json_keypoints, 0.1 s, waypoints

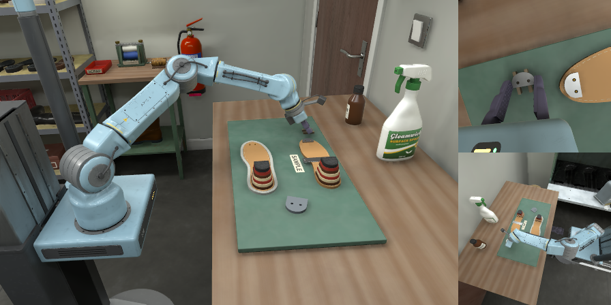R 746 252 39, 54 -2 -84, -3 -100 0, 37. Base. Camera 456 -762 584, 0 85 -52, 100 -3 -4
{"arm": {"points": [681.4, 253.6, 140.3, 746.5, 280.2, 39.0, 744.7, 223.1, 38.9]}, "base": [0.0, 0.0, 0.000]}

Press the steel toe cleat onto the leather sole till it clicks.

{"arm": {"points": [681.1, 252.9, 148.5, 745.6, 275.5, 46.9, 744.4, 227.3, 46.9]}, "base": [0.4, 0.0, 0.000]}
